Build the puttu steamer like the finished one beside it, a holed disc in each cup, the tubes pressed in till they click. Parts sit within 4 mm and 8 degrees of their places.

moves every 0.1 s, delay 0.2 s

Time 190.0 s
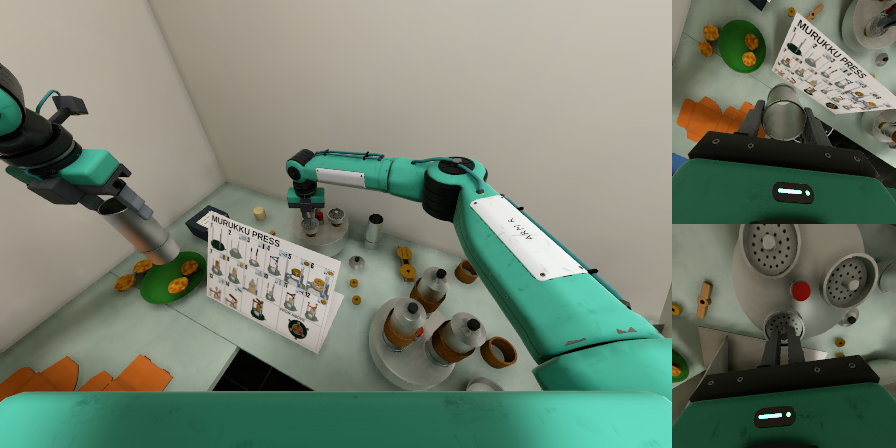C547 R475643384500600500600500500011e553569335 L403576324500598518600500499056e338554257 E500547

R501501499e497499499
R501504499
R501505499
R501505498
hold
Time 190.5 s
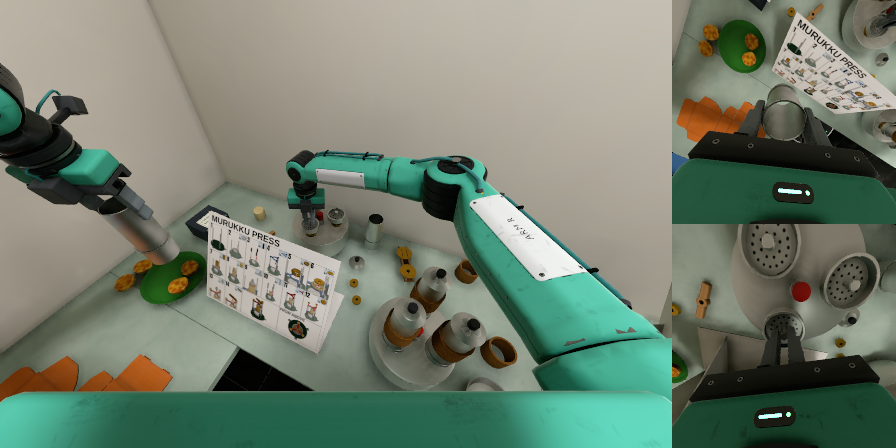C547 R475644384500600500600500500011e552569335 L403576324500598518600500499056e338554257 E500547

hold
hold
R501502499500500500513
hold
hold
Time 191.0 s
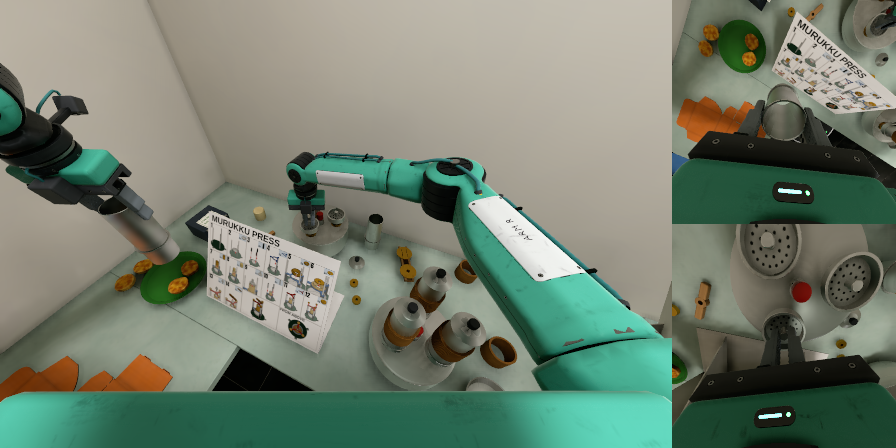C547 R475644384500600500600500500011e552570335 L403576324500598518600500499056e338554258 E500547

hold
R501496498 L504498501
R501493498 L508498506
R501488499 L515498516
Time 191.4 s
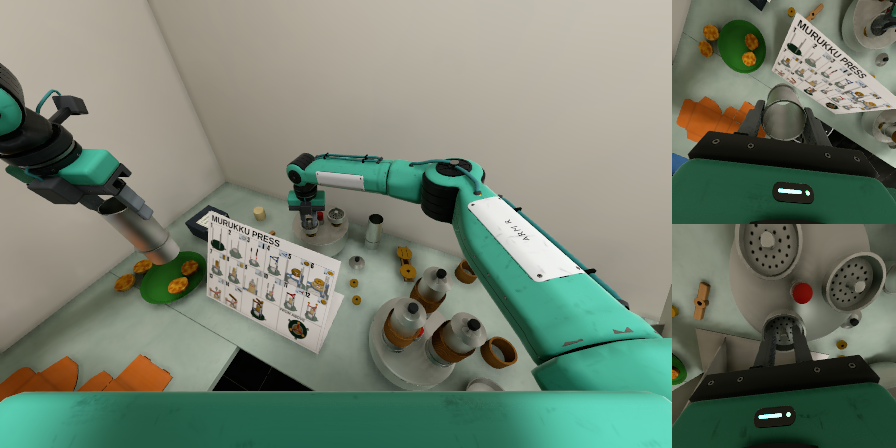C547 R475645384500600500600500500024e552570335 L403576324500598518600500499056e338554258 E500547

R501482500 L524499527
R505477499500499500506 L531499534
R511475496500497500500 L535498538
R518474493500495500510e519484501 L537498539e526490549
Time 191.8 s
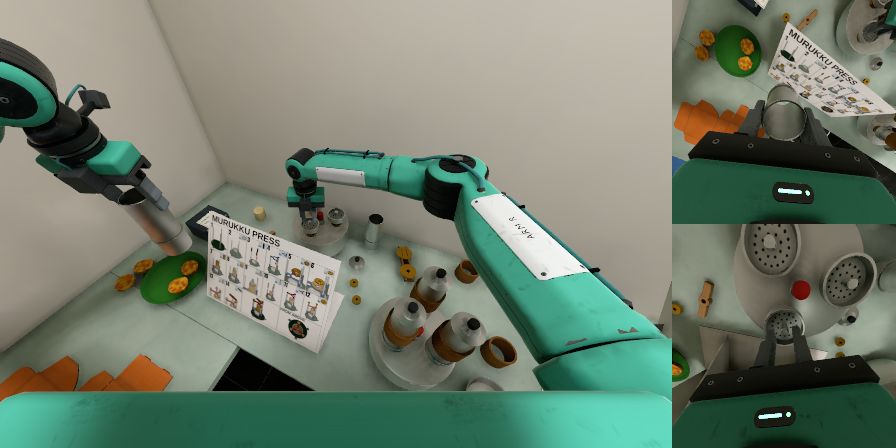C547 R475639384500600500600500500024e554566335 L411576334500598517600500499056e344552273 E500547

R525475491500493500500e526484501 L537498539
R529478489500493500507e530486499 L536498539
R531480489500493500500e531487498 L536498540
R531481489499493500508 L535498540
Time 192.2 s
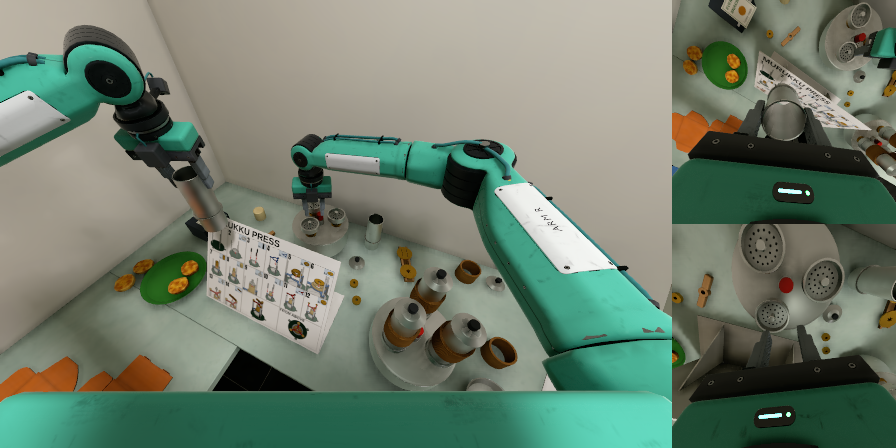C547 R483629381500600501600500509045e566559335 L426576352500599517600501499056e356548294 E500547

R532482489499493500500 L535498540
R533484489500493500508 L535499540
R533484489500493500500 L536498540
R533484488499493500507 L536498540
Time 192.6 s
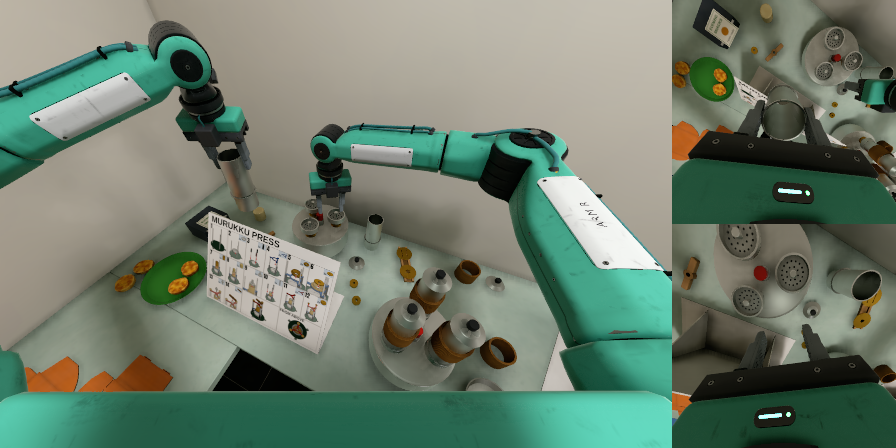C547 R495622377500600500598500518053e577555334 L439576368500599517600501499056e367547306 E500547

R533484488499493500500e528491491 L535498540
R533485488500494500503 L535501540e547496526
R533485488500494500500 L534505540e549498524
R532484489500493499500 L532513537e547504521
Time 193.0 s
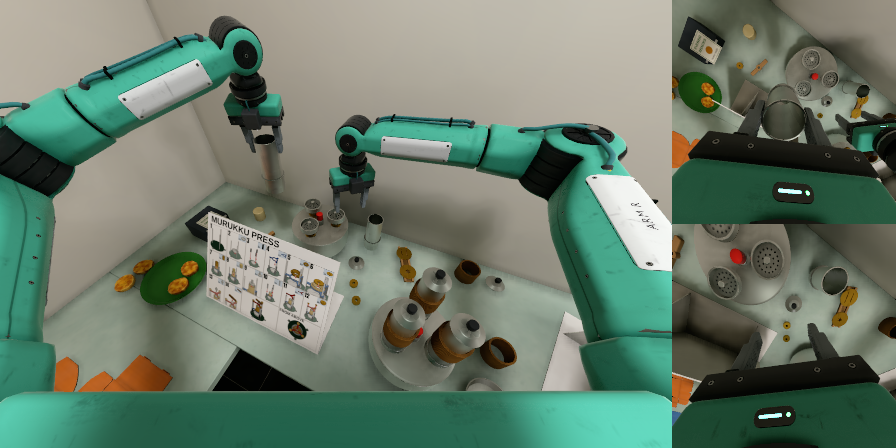C547 R509615372499600500596501529068e592551329 L455576386500599517600501499056e385545320 E500547

R531485489500493499500 L529523533e543511518
R528486490500494500500 L523534528e536516514
R523488491499495500500 L517542521e527522510
R516492493499496500500 L509546513500499500500e519523507
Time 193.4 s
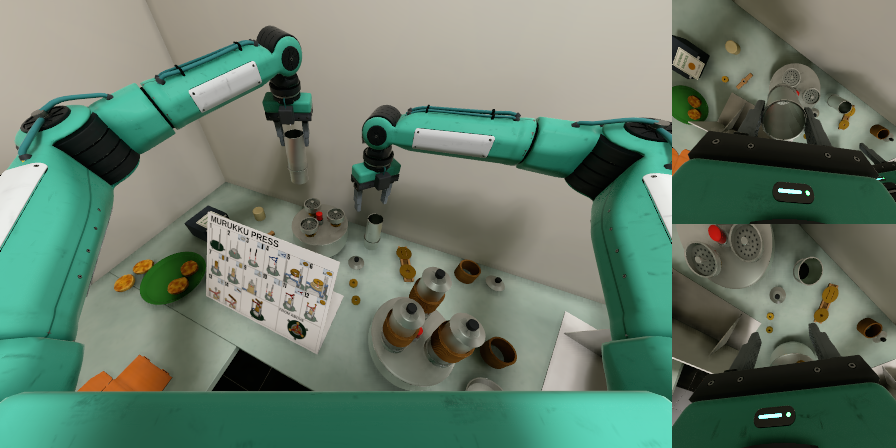C547 R523609368500600501592500538071e605548323 L469583403499599517600501499056e404547329 E500547

R510494495 L503546506
R505496497500499499500 L500538502
L499525499
L498513498
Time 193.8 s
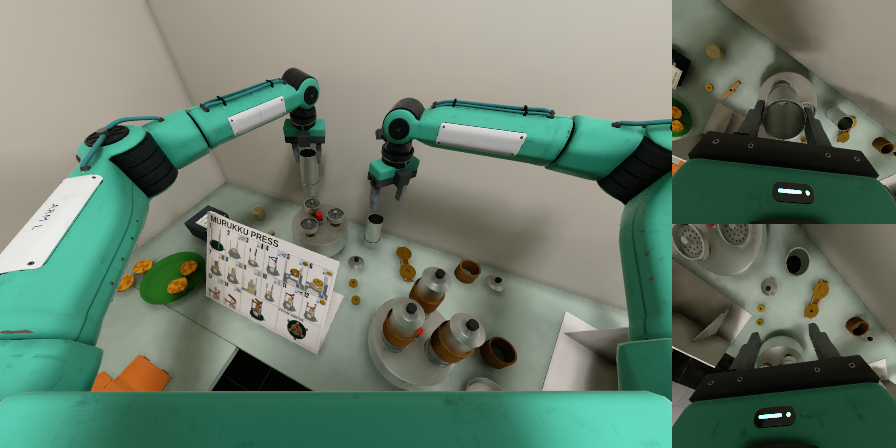C547 R532605365500600500590500544071e613546318 L475605410499599517600501500056e412558332 E500547

hold
hold
L500498498
hold
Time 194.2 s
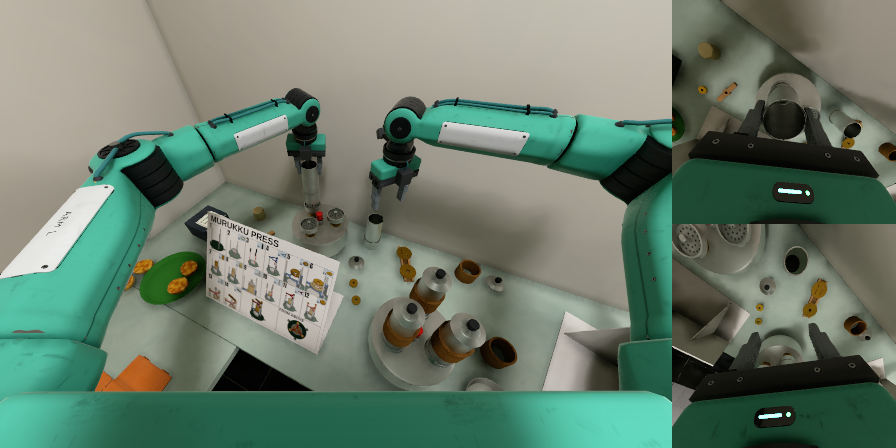C547 R532605365500600500590500544071e613546319 L474611410499599517600501500056e412560332 E500547

hold
hold
R499499498 L498498498
R498499498 L497498498
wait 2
R500499499
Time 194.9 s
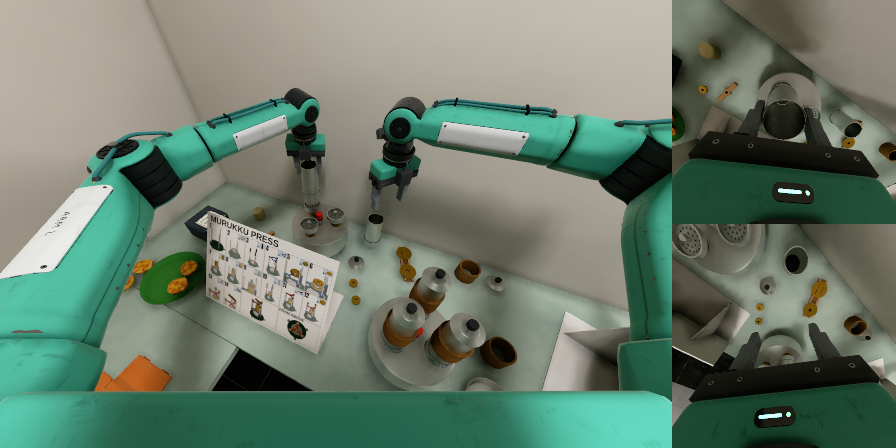C547 R531605365500600500590500544071e612546319 L474611410499599517600501500056e411560332 E500547

hold
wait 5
L501504499
L501510499
L500509499
